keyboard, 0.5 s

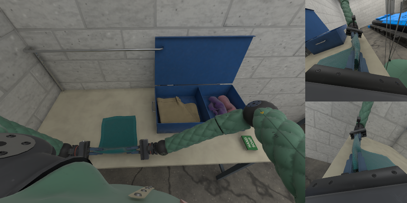R -143 786 286, -99 11 -4, -9 -54 84, 12. L -310 785 280, 99 12 4, -3 54 -84, 10. Base. Head 20 49. Camera 861, 0 76 65, 100 0 0

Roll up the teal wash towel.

R> a1 r13 w13 i20 q2 j5 x4 L> a1 r12 w13 i21 e2 l3 x3
